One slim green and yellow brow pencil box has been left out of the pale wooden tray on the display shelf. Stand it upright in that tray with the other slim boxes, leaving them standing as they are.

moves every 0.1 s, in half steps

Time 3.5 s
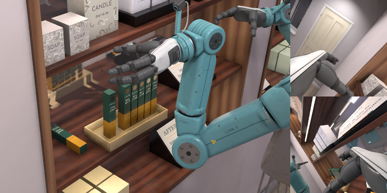C532 R576631570454515412412480542096t515488623i521606624m504606625e670681592 L490608457402518502502500600096t515512623i521394624m504394625e538671469

hold
L496512504500502496500t500494501i500506501m500506500e511510509
L488532509498508492500t500489501i500511501m500512500e529524516
L479554515495512488500t500489501i500512501m500512500e543538510
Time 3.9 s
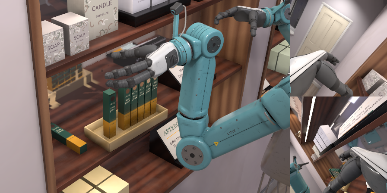C532 R576631570455515412412480542096t515488623i521606624m504606625e670681592 L488612458403522505506501600086t515504624i521403626m504402625e540674471

L471572522493516484500t500488500i500512500m500512500
L465588526493520480500t500488500i500511500m500512500e548544469
L461600528493524476500t500488500i500511500m500512500e548542457
L462604530493524476500t500496500i500501500m500501500
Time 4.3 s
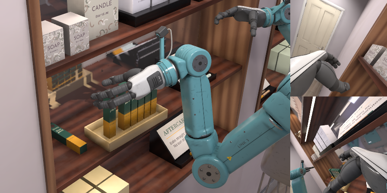C532 R576631570455515412412480542096t515488623i521606624m504606625e670681592 L481633465409537518521504598059t515490624i521417626m504416625e551683466

L462606532493524476500t500487499i500507499m500503499
L462604534491524476500t500497500i500503500m500503500
L460604536491526474500t500493500i500506500m500505500
L454600543493524472500t501485498i500512499m500509499
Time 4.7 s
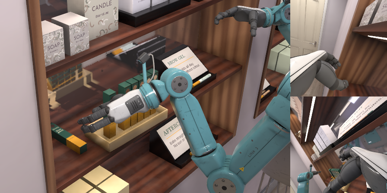C532 R576631570455515412412480542096t515488623i521606624m504606625e670681592 L472656473422554531540505592048t515484624i521421625m504419625e560689460

L449592551493524472500t500502500i500499500m500501500
L443582561492524468500i500497500
L438572569492522466500
L434560578490522462500e441458549
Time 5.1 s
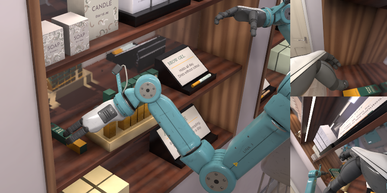C532 R576631570454515412412480542096t515488623i521606624m504606625e670681592 L461674487443573538555499584050t515486624i521421625m504420625e555686463

L432546584490522460500i500499500e429442562
L444530583490518462500
L458518572490514468500
L473508554493510476500
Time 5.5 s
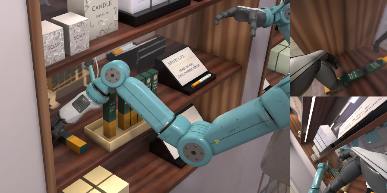C532 R575631570454515412412480542096t515488623i521606624m504606625e670681592 L451682503469587538563489577051t515486624i521420625m504420625e542673475

L484500535495506484500
L491498523497504490500
L495498512
hold
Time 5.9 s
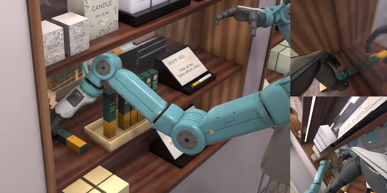C532 R576631570454515412412480542096t515488623i521606624m504606625e670681592 L450682507476590537564486576051t515486624i521420625m504420625e537667479

L500498500500500500500
L500498500
hold
hold
L498502500498500498500t500499500
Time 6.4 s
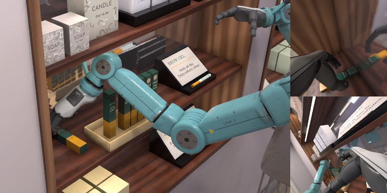C532 R576631570455515412412480542096t515488623i521606624m504606625e669681592 L450682507476590537564486576051t515486624i521420625m504420625e537667480

L492512496494502492500t500495500i500505500m500505500
L484524495489502487500
L482532499489502489500t500495500i500505500m500505500
L486532503492502492500t500496500i500505500m500505500
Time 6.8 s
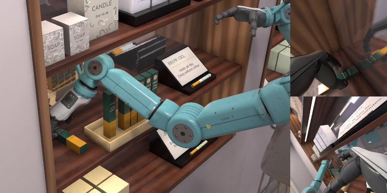C532 R575631570454515412412480542096t515488623i521606624m504606625e670681592 L447687507483593532564486576042t515482624i521425625m504424625e534662481

L492528506496500496500t500496500i500505500m500505500e499490514
L496524506t500496500i500505500m500505500e505496516
L498516506t500496500i500505500m500505500
L500508502t500496500i500505500m500505500
